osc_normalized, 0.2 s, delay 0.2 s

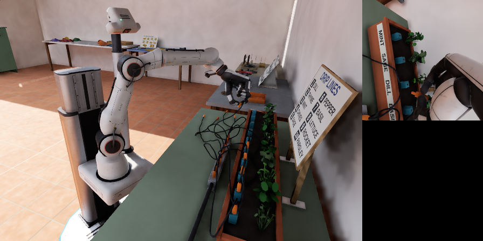R 422 556 1027, 47 -26 -84, 55 84 4, 0, tips 25 54 154, 27 80 157, 9 64 89, -14 61 80, -31 59 72. Base. Camera 882 -432 1420, -60 68 -43, 74 67 3

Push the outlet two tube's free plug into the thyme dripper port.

[0.213, -0.204, 0.031, -0.094, -0.213, 0.123, 1.00, 0.000, 0.000, 0.000, 0.000, 0.000, 0.000, 0.000, 0.000, 0.000, 0.000, 0.000, 0.000, 0.000, 0.000, 0.000, 0.000, 0.000, 0.000]
